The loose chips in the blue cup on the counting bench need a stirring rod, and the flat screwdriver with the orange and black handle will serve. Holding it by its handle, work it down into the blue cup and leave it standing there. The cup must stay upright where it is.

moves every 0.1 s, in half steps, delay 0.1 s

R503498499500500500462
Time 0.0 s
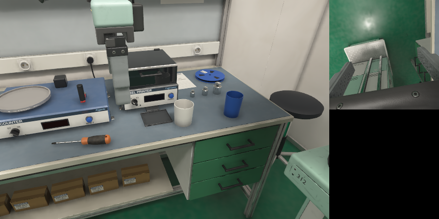C532 R479539331500600500471500596110e553445307

R497506512
R487518533501502503500
R478536557498504506500
R471548574499504509500
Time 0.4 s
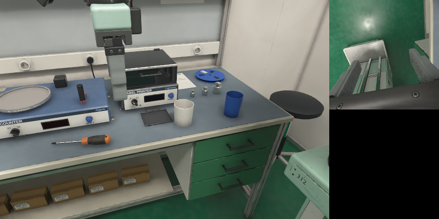C532 R478541335499600500472500596072e551445307

R467556587498506511500
R465562593498506513500
R466568596498506513500
R467570594500508514500
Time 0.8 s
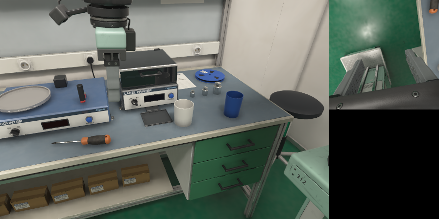C532 R471553352492600498475500597072e541450314

R465574593499508516500
R467576591499508516500
R468578589499508516500
R468580585498508518500
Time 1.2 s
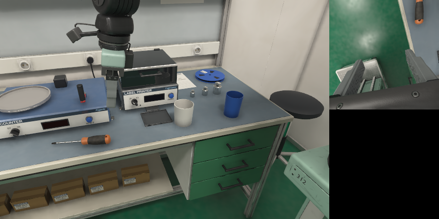C532 R464568370483598498481499598072e530459327

R469584581498508518500
R467586579498510518500
R466590574499510516500
R467592569499508516500
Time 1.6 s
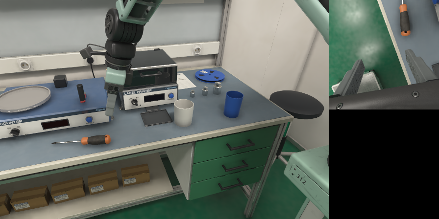C532 R458584387472596497487499599072e524471343

R467596562497508515500
R467600555497508515500
R469596542497506515500
R472590530499504512500
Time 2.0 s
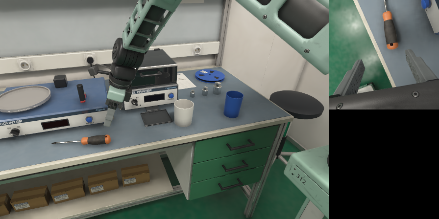C532 R451604399463593497492500600072e520488358

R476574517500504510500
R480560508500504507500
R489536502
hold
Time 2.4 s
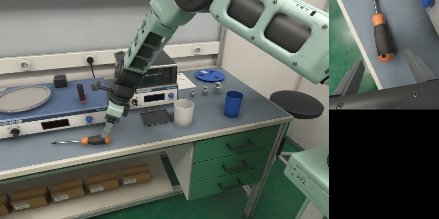C532 R447618402458591498494500600072e518502367

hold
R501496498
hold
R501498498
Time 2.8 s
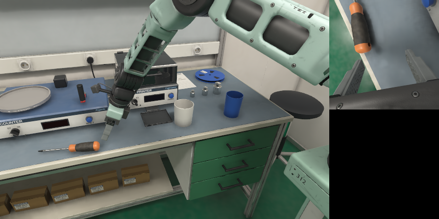C532 R447619403458591498495500600072e518504368

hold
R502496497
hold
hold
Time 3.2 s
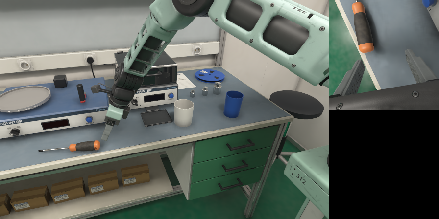C532 R447619402458591498495500600072e518504368

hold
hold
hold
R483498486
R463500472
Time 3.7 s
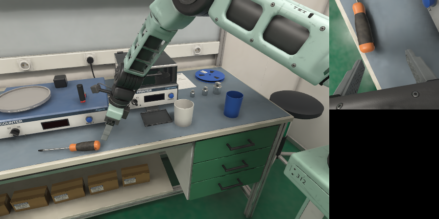C532 R446619402458591498495500600072e518504368

R447504461500498500500
R444510462
R446520465500496500500
R452530472
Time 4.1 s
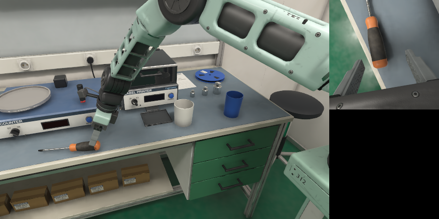C532 R438620396458591497494500600072e512507363

R465534483
R475534490
R486528495
R491522496
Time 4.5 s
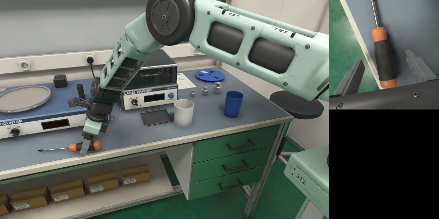C532 R429628393458591497492500600072e507515360

R494510498
hold
hold
R503496499502500501460
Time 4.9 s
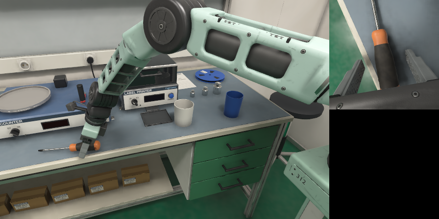C532 R428630392458591497492500600072e505519359

R503496499502500501460
R503496499500500500460
hold
R503498499500500500460
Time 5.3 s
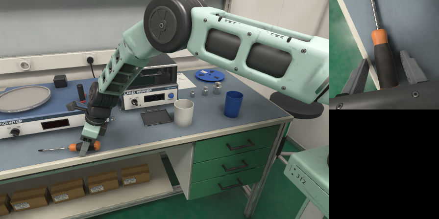C532 R428630393458591497493500600040e505519359

R501498498500500500468
hold
hold
hold
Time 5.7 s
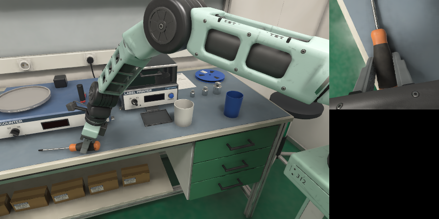C532 R428630393458591497493500600029e505519359

hold
R504478501
R507458500501500498500e499466487
R514436505501500496500e500448478
R523424506501500491500e501440477
R539410514500500486500e508430474
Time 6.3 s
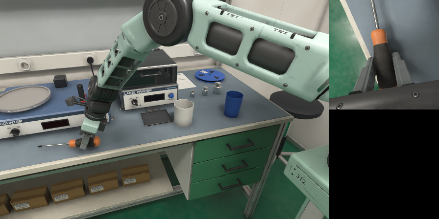C532 R429624393459591497492500600029e505513357

R554402520501500481500
R566402524501500477500
R576406528501500477500
R582412532503500475500
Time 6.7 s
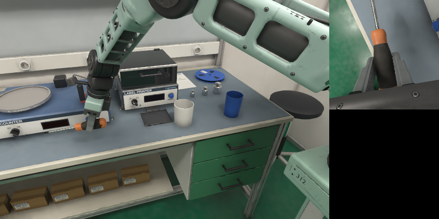C532 R438607396470595498493500600029e507499352

R590416535503500475500
R593422535503500475500
R599426539501500474500
R601432540501500474500
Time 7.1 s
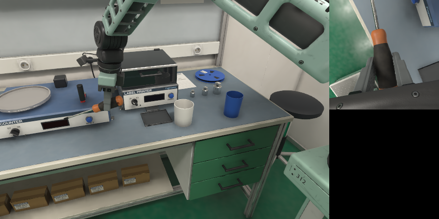C532 R454591403486599499493500600029e512488349

R603438541502500472500
R607440542504500473500
R609444543504500473500
R611448543501500474500
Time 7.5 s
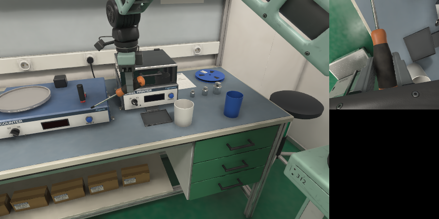C532 R473579411503600500493500600029e517482349

R611452543501500474500
R613454544502500472500
R613458544502500472500
R614464546504500473500
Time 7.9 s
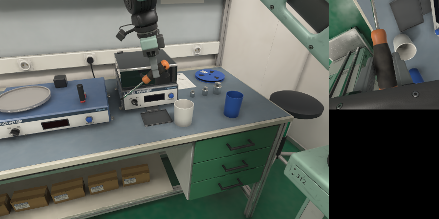C532 R495569419521598501493500600029e521478350

R615468548504500473500e508502513
R616472546502500472500
R615474545503500471500
R616476546503500471500
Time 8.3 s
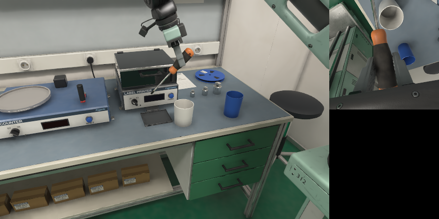C532 R517563428538593503493500600029e524478353

R616480546503500471500
R621484547502500470500
R619488545502500470500
R616490546503500468500
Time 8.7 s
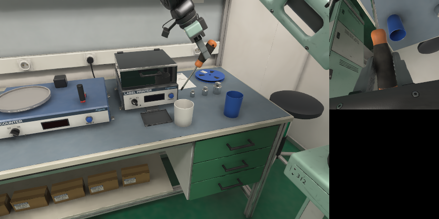C532 R539560437555583504493500600029e526480357

R616494546504498466500
R615498545505498465500
R609502543503500463500
R590506535502500465500
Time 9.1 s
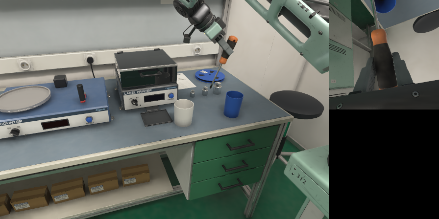C532 R562559446572569505492500600029e527487364

R570508526503500468500
R543506515503498475500
R524506507504500481500
hold
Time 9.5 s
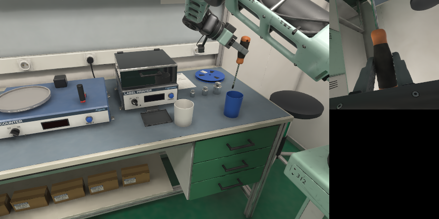C532 R576561452585552506493500600029e525497370

R503500499501500496500
hold
R501498498
hold
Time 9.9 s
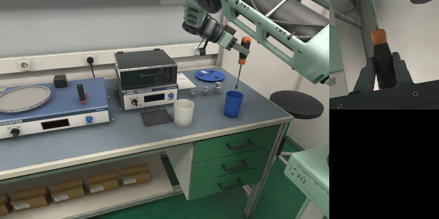C532 R577561453588548506493500600029e524499370

hold
R499514497
R499530494
R497544493498500499500
R497546493
R498550496
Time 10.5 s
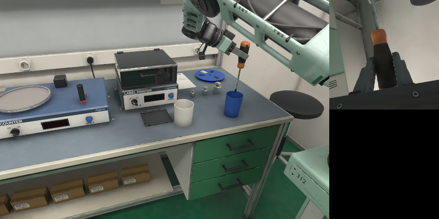C532 R577566452588548506493500600029e523502371

R499552497
R501552498
R501550498
R502546497
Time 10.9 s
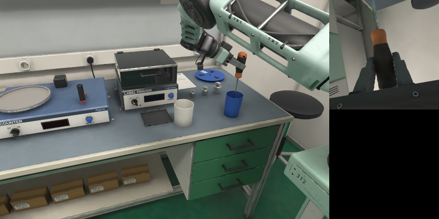C532 R576576452588547506493501600029e522508373

R502542497
R503538499
R503534499
R501528498
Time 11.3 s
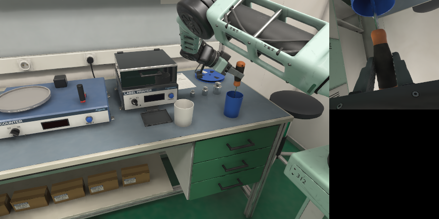C532 R576585452588547506493501600029e522514375

R501524498
R501520498
R501514498
R501506498
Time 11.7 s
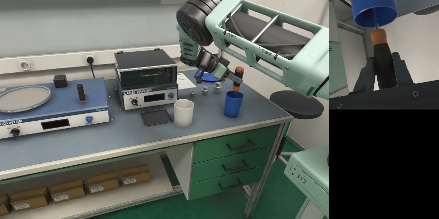C532 R576590452588547506493501600029e522517376

hold
hold
hold
R501500498500500500540
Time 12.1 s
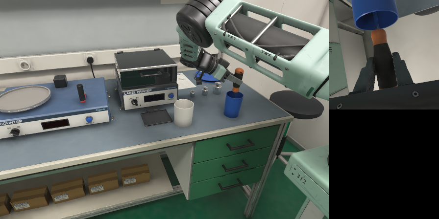C532 R576591452588547506493501600029e522518376

R501500498500500500540
R501500498500500500540
R501500498500500500540
R503500499500500500540
